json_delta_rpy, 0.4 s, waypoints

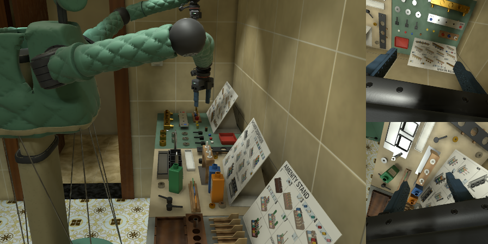R 678 51 371, 0 0 -100, 75 67 0, 71. L 673 620 664, 0 0 -100, 0 100 0, 110. Base. Camera 516 -1447 835, 4 93 -35, 100 -4 1

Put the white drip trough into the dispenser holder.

{"right": {"position": {"x": -24.3, "y": 46.0, "z": -134.4}, "rotation": {"roll": 0.3, "pitch": -0.1, "yaw": -19.9}, "grip": 0.54}, "left": {"position": {"x": 0.3, "y": -0.5, "z": 0.1}}, "base": {"forward": 0.1, "left": 0.0, "turn_left": 0.0}}
